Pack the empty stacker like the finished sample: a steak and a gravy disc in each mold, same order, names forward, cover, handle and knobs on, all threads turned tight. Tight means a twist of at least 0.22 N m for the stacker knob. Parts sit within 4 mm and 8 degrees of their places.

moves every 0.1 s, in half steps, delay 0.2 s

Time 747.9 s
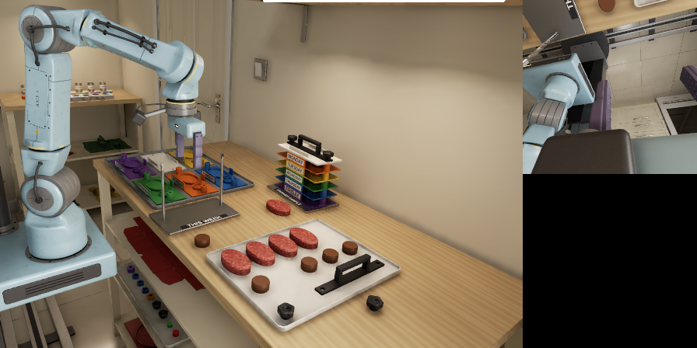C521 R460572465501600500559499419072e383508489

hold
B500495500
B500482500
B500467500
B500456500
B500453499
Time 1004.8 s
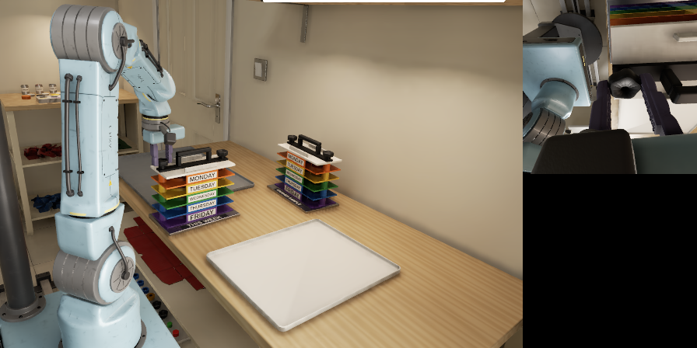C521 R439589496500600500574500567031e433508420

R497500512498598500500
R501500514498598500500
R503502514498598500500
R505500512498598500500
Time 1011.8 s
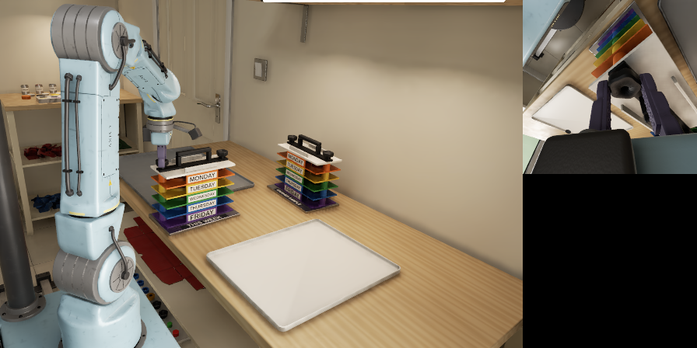C521 R443589494500600500489500599031e433508420

R486500503500592500500
R488500505500594500500
R489500507500596500500
R491500511500596498500
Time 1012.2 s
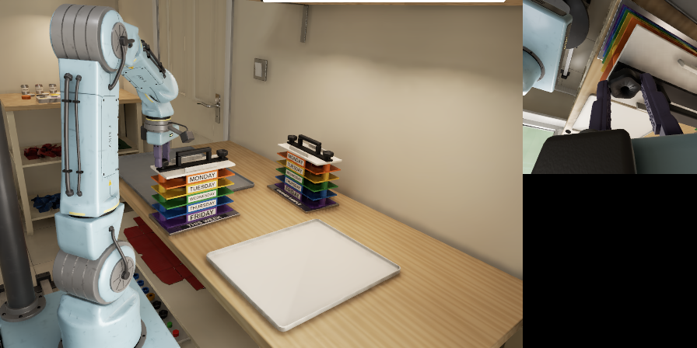C521 R441589495500600500535500594031e433508420

R493500511500596498500
R495500513500596498500
R497500514498596498500
R499500514498596498500
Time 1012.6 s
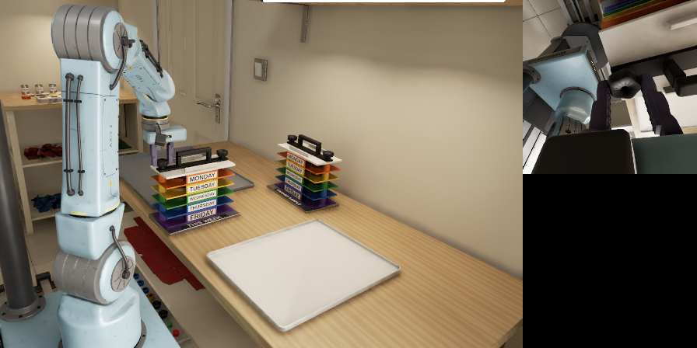C521 R439589496500600500588500548031e433508421

R503500514500598498500
R505500514500596498500
R507500513500600498500
R511500511498602498500
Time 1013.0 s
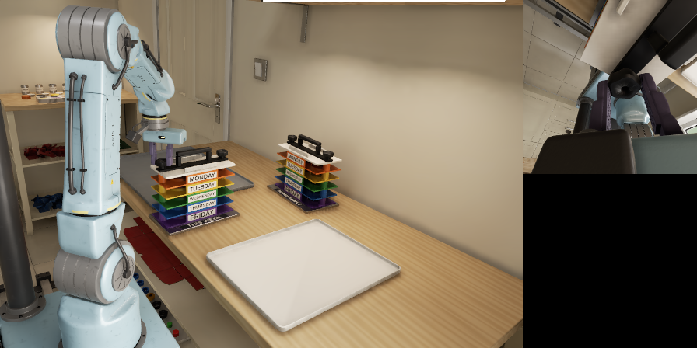C521 R438589499500600500598500478031e433508423

R513500511498602498500
R515500507498600498500
R517500504498604498500
R516500502498604498500
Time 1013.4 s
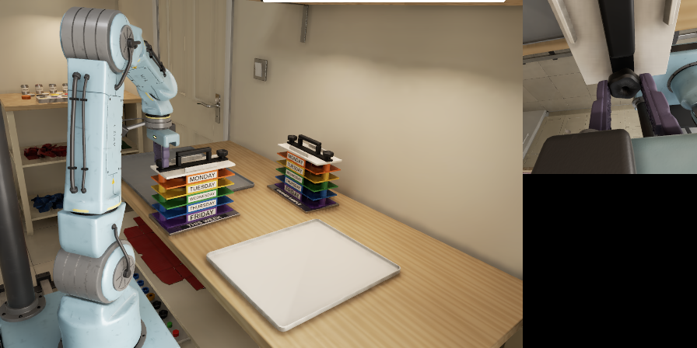C521 R440589501499600501556501417031e434509426

R518500498498606498500
R516500496496606498500
R515500492496604498500
R513500491498600500500
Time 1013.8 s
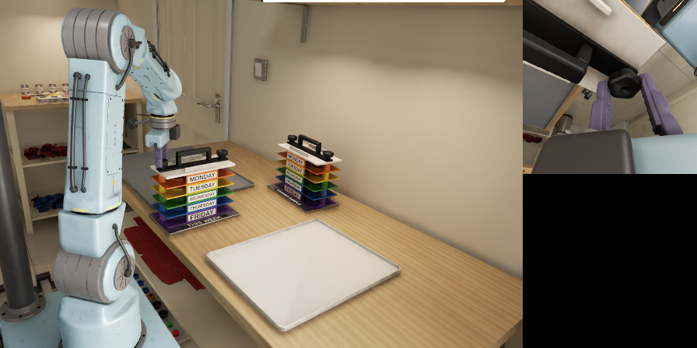C521 R443589502500600501481501402031e434509426

R511500489498600500500
R509500487498602500500
R507500485498600500500
R504500483498600500500
